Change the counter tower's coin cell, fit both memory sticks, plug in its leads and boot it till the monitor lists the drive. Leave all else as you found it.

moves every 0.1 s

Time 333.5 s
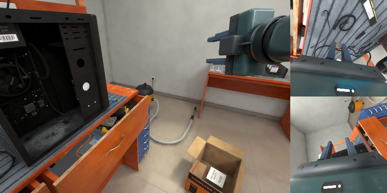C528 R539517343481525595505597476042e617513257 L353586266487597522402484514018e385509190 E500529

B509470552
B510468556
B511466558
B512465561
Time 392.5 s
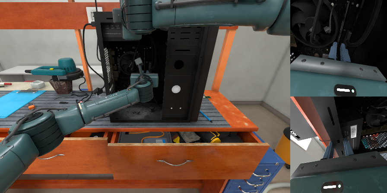C528 R479497379471499596500600501030e562499292 L497554407503503600600499497012e434559309 E500529

hold
hold
hold
R499499500499499500530
L500499499
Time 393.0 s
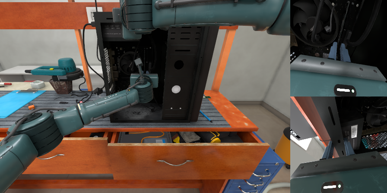C528 R479496379471499596500600501038e562499292 L497554407502503600600499498012e434559309 E500529

hold
hold
hold
hold
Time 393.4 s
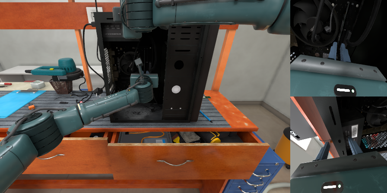C528 R479497379471500596500600500060e562499292 L497554406503503600600499498012e434559309 E500529

R499501500
hold
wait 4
R500502500
hold
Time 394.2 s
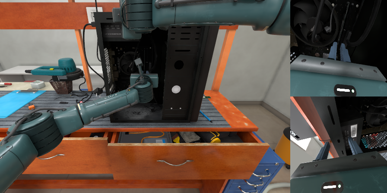C528 R478497379470500596500600500060e562499292 L497554407502503600600499498012e434559309 E500529

hold
hold
R502499489 L501501489500500500509
R505500477 L501503476
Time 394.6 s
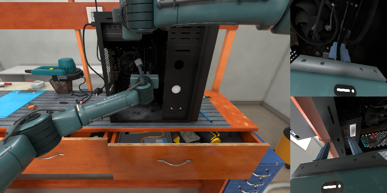C528 R479497375471500596500600500060e563498292 L497554403503503600600499497017e433559308 E500529

R511500465499501500500 L500504459501499500500
R517503459496501499482e524486482 L501505446
R529513465489501497500e531488478 L501506440502498501500
R542524475482503495500e537494478 L501506442502498503500
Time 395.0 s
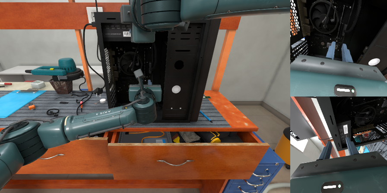C528 R489501360472511595503599489042e574494285 L497556380501500600600501499021e425564307 E500529

R552533483476504494500e539499480 L502506452502500510500e491500498
R555536487473504494500e538504482 L502506464503501519500
R555535488473504494500e535508485 L502505474503501527500
R553535488474504494500e531511488 L502505480503502532500
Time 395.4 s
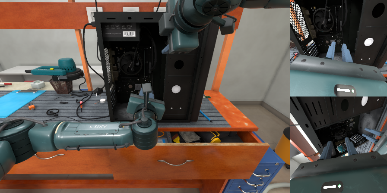C528 R513516354481549585510587452042e590495277 L498559365503497600595532498021e421562306 E500529

R552535488475504495500e526513491 L502505483503503533500
R554537489474506496500e524515493 L502506483503503534500
R554539490474509498500e521516495 L503505483504503534500
R553541491474510499500e518517497 L503505483504503534500
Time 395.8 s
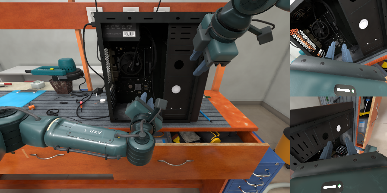C528 R536532349491578562506563422042e601502273 L499561357510494599566575497021e419553307 E500529

R550539492476510500500e516516498 L503506484503503533500
R548536492477510500500e514515499 L503506483503503533500
R549537491477510500500e512516500 L503506483503503533500
R551538490476511499500e510516501 L503506484503503531500
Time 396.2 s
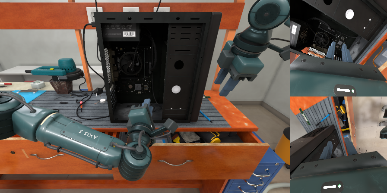C528 R558549346497595531493531405042e608509273 L500564350517496598522598500021e420544307 E500529

R551537490476511499500e508516502 L502505487502502524500
R551535490478510500500e508516502 L501503491501501517500
R552530490483509500500e511516497 L500502496501500509500
R551523489489508500500e514515491 L501500499
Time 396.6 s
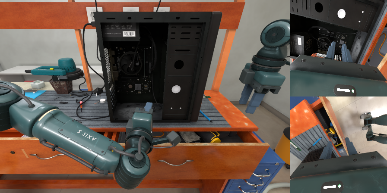C528 R580563341500600502479502402042e612516273 L501565346519498598500600502021e422538307 E500529

R555519488495508500500e519517483
R558516487499508499500e521517477
R560514487500507499500e519517476
R559514487500507499500e516516478
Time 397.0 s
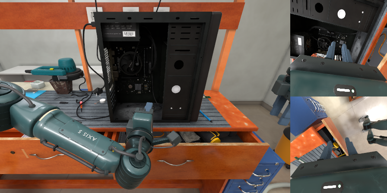C528 R606570336500600500468500405042e620524264 L501565346519498598501600502021e422538308 E500529

R558514488500507499500e513515480
R555514488500507500500e510513484
R557515488500507500500e508512486
R560515487500507499500e507513490
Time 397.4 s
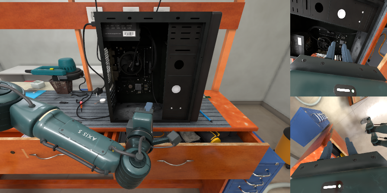C528 R631577330499600500458500409042e625530256 L501565346519498598501600502021e422538307 E500529

R559515487500507499500e505514494
R559515487500507499500
R557514488500507499500
R552512489500507499500
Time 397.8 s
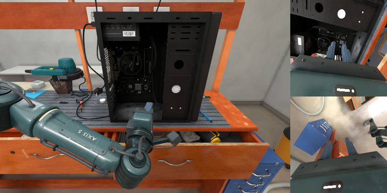C528 R656583324500600499449499414042e626534256 L501565346519498598501600502021e422538307 E500529

R541509492500505499500
R529506495501503499500
R514503499
R504501500
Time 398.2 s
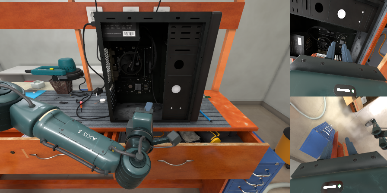C528 R667585322500600500445500416042e625535260 L501565346519498598501600502021e422538307 E500529

hold
hold
hold
hold
B503498507
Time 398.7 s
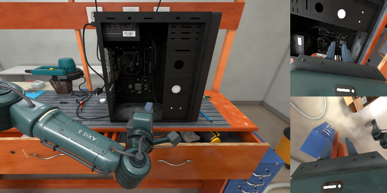C528 R667585322500600500445500416042e625535260 L501565346519498598501600502021e422538307 E500529

B507495519
B512491533
B517489545
B521487555
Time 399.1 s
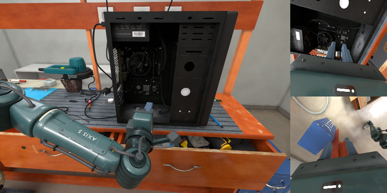C528 R667585322500600501445501416042e625535260 L501565346519498598501600502021e422538308 E500529

B525485564
B527484570
B528484573
B529483575
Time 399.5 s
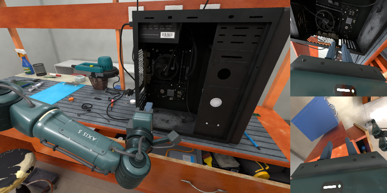C528 R667585322500600500445500416042e625535260 L501565346519498598501600502021e422538308 E500529

B528483572
B526484568
B523486561
B519489552
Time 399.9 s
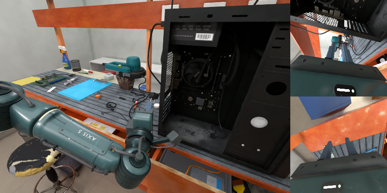C528 R667586322500600500445500416042e625535260 L501565346519498598501600502021e422538307 E500529

B515491541
B511493528
B506496515
hold
